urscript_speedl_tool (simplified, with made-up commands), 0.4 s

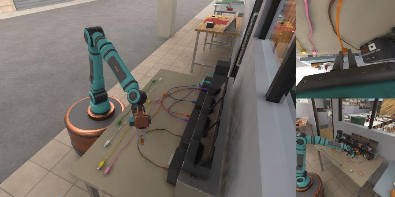R -22 705 597, 13 68 -72, 98 0 18, 15. Camera 783, 1 60 80, 100 -1 0

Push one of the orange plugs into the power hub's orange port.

speedl(in_tool([-0.029, 0.083, -0.048, -0.51, 0.02, -0.49]), a=5)
rq_move(254)
